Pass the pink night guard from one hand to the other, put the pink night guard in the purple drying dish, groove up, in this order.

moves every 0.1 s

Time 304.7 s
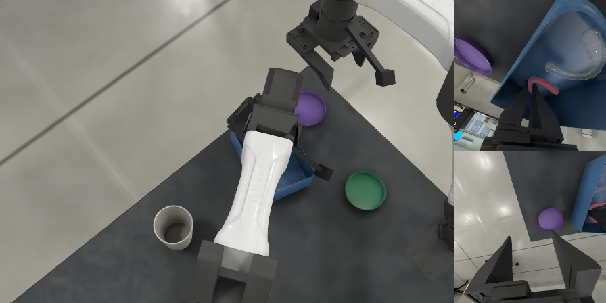C569 R553713369501600497420499439075 L515737346484592536433516427010

L498507496
L499497495
L500485493
L503469489
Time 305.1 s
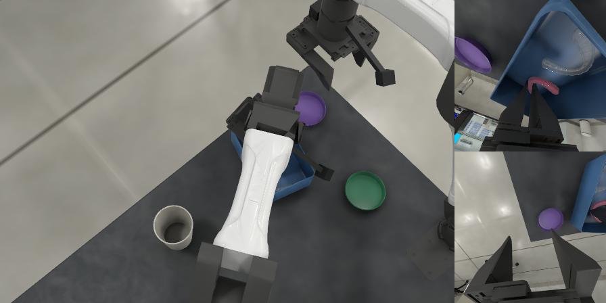C569 R553713369501600497420499439075 L515735344483593534433514427010

L507459485
L510457483
L510463486
L506476492
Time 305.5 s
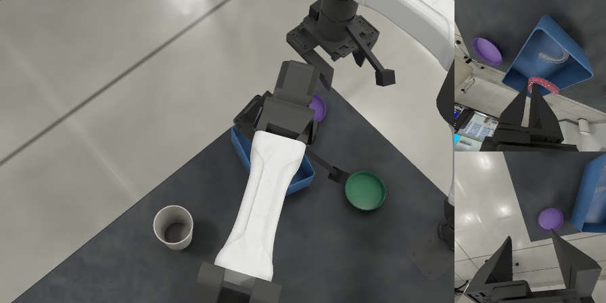C569 R553713369501600497420499439075 L517722338484593533433514427010

hold
hold
R500500499 L499495500501499500500
R496498496498503503500 L499492500503499498500
R492497491496507505500 L500489499507499496500
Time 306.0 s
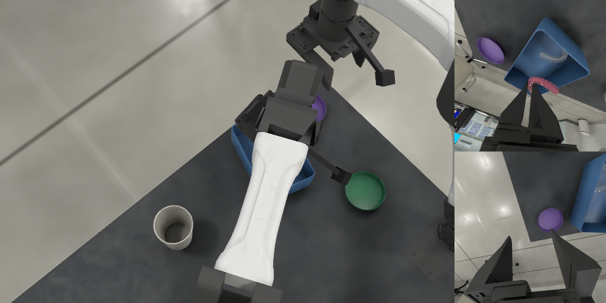C569 R553713368500600496420498441075 L518720338485593534434516427010

R485495485495510508500 L498485498511499492500
R483493483493512511494 L495484496513499490500
R480491481492513512500 L492485493514498488500
R478491479491513513487 L492485491515498488500
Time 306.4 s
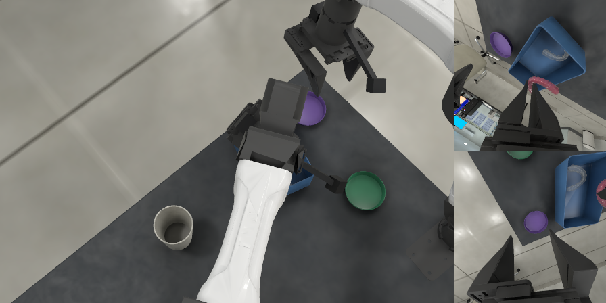C569 R546711362486598488413482454069 L517715337496587549438536430010

R479492480490514512500 L492483491516498488500
R479492478489512512494 L493482492516499488500
R480492480489512512500 L493482492516499488500
R480492480488512512494 L492482491516499488500
